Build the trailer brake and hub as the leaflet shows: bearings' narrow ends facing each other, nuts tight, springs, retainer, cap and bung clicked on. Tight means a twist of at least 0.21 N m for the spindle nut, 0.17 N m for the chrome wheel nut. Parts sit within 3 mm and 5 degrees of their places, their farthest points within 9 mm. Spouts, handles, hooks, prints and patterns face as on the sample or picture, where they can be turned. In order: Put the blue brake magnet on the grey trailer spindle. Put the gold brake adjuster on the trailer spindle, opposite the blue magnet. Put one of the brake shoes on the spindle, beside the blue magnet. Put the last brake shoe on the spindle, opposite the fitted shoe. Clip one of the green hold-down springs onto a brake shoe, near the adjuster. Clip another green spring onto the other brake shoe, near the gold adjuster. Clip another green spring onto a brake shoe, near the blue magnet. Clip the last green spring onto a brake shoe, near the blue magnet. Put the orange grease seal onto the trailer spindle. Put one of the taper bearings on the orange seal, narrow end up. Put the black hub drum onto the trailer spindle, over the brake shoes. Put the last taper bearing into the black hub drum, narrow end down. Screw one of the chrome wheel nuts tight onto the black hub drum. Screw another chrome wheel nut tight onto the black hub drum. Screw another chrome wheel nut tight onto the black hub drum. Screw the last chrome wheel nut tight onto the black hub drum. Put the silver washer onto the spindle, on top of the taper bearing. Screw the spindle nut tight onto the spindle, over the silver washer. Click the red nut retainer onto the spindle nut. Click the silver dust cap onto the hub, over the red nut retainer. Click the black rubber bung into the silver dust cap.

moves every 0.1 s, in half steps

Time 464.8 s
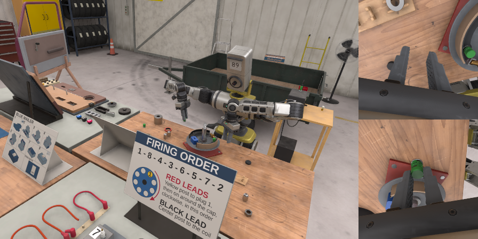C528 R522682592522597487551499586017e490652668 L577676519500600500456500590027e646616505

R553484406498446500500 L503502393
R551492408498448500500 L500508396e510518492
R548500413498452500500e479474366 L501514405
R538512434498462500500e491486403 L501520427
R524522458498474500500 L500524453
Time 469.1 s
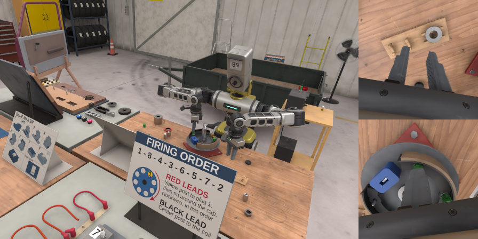C528 R533690568500600499507501600000e482643618 L577682493500600500456500590027e649624501

R500532500
hold
R500524500
R500508500
R500500500500500500527
R500498500
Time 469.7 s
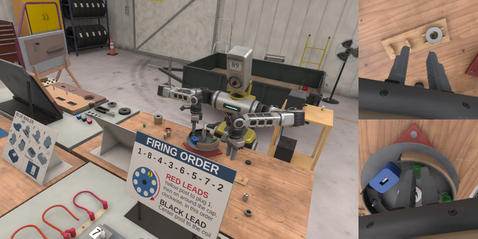C528 R533690568500600500507500600024e482643618 L577682493500600500456500590027e649624501

R500502500
R500512500
R500516500
hold
R500502500500500500473
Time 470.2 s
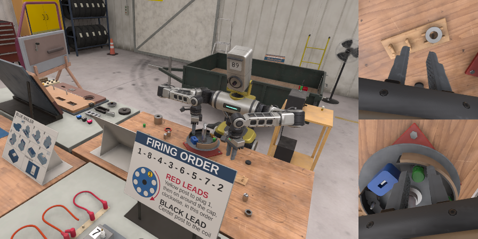C528 R533692568500600500507500600027e481644618 L577682493500600500456500590027e649624501

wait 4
R500498500
R500496500
hold
hold
R500496500500500500510
hold
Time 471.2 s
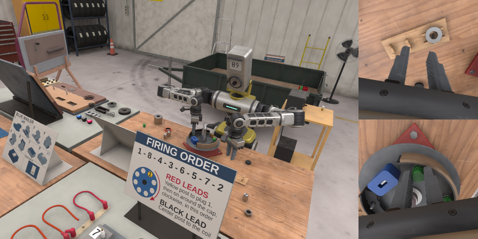C528 R533692568500600500507500600027e481644618 L577682493500600500456500590027e649624501

hold
hold
hold
hold
R500484500
R498466502
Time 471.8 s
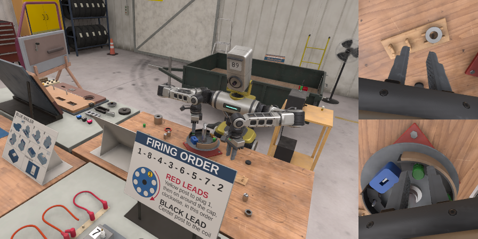C528 R533689568500600500507500600027e482643618 L577682493500600500456500590027e649624501

R485452505500502500500e501476518
R466446510
R434460519500504500500
R408484526500508500500
R395502528500508500500
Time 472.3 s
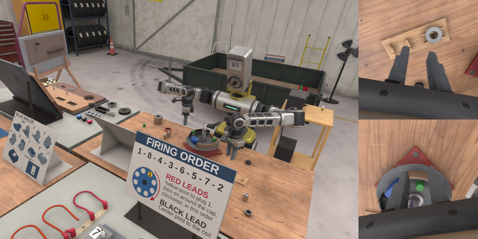C528 R517679573500600499511501599027e481642631 L577682493500600500456500590027e649624501

R395512530502508500514
R397516532502508500500
R398520537500508502500
R401520541500508502500
R404520548500508502500
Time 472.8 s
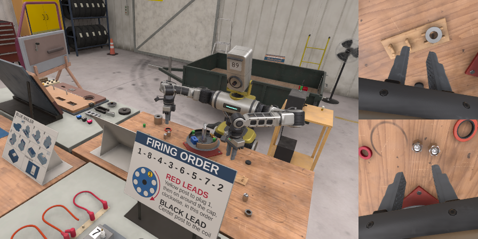C528 R489684583500600500519500598041e483649651 L577682493500600500456500590027e649624501

R407520553500508500500
R410518559500510500500
R413518564502510502500
R417518568502508502500
R420520571500508502500
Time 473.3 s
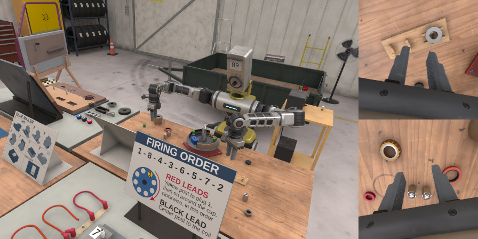C528 R464689601500600500527500596041e489652665 L577682493500600500456500590027e649624501

R422524571500508502500
R427534570500506500500
R434542563500506500500
R456546543
R475544524502502502500
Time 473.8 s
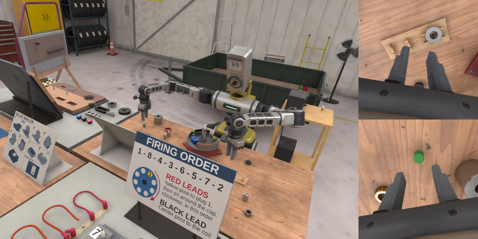C528 R448700617501600500532500595041e493653672 L577682493500600500456500590027e649624501

R490532508502502502500
R498516502
R500506498
hold
hold
hold
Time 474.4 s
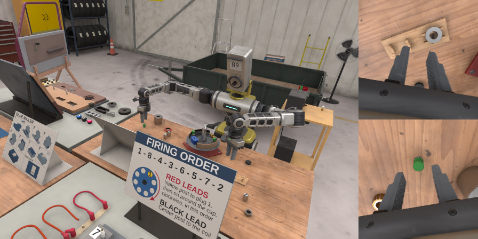C528 R447703617500600500533500594041e493653672 L577682493500600500456500590027e649624501

R500508500
R500520500
R502532500
R502536500
R500530500
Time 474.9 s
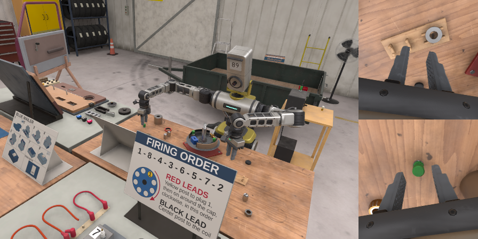C528 R447710617500600500533500595041e493653673 L577682493500600500456500590027e649624501

R500522500
hold
R500502500
R500500500
hold
R500500500500500500460
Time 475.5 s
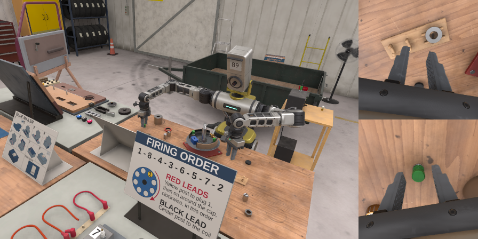C528 R447713617500600500533500594041e493653673 L577682493500600500456500590027e649624501

hold
hold
hold
R500498500
R500484500
R502466498
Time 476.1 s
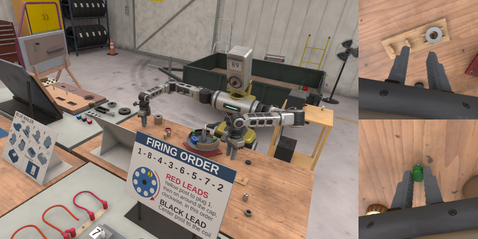C528 R447711617500600500533500595017e493653673 L577682493500600500456500590027e649624501

R517452487500496500500
R536442472500492500500
R557446455500486500500
R571458446500484498500
R578466439500482498500
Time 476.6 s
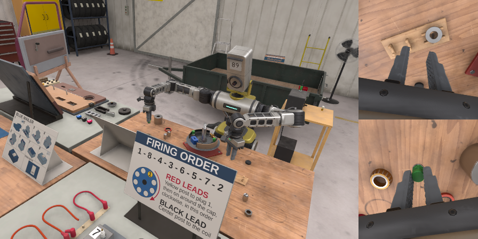C528 R459698608500600500524500597017e493653671 L577682493500600500456500590027e649624501

R583472436500482500500
R583478436500482500500
R582482437500480498500
R580482437500480498500
R581482435498482500500
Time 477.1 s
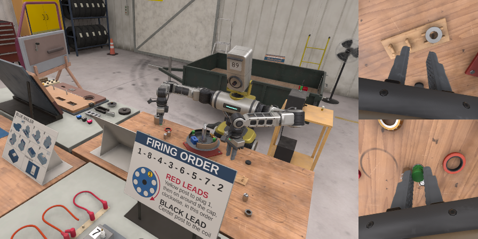C528 R482691590499600501506499600017e486653660 L577682493500600500456500590027e649624501

R583482436498482500500e475488433 Le500500500
R583482436500480498500
R583482436500480498500
R583484436500482498500
R582482437498482500500
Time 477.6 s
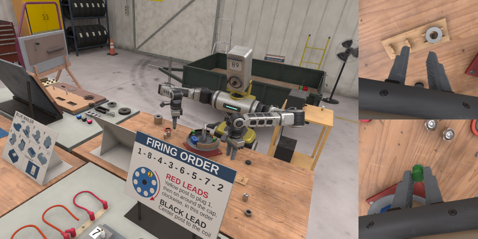C528 R505686573500600501488499599017e480650638 L577682493500600500456500590027e649624501

R582482437498480500500
R583482436500480500500e506480397
R581484435500482500500e516474397
R581486435500482500500e524474401
R583488436498482498500e535464405
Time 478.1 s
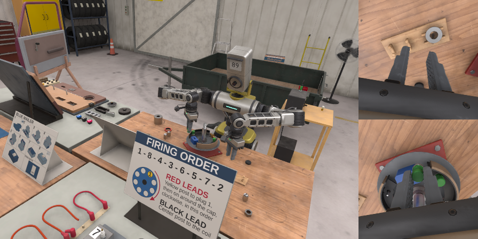C528 R527682555499600501470499595017e484644609 L577682493500600500456500590027e649624501

R582496437498482498500e540466414
R575504442498482500500
R557514455500486500500
R536522470500492500500
R517520487
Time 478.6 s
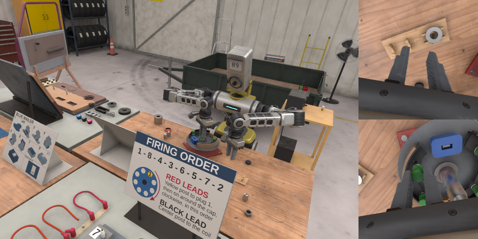C528 R545684541499600501457499590017e493640590 L577682493500600500456500590027e649624501

R505514497
hold
hold
hold
R498502500497498504500
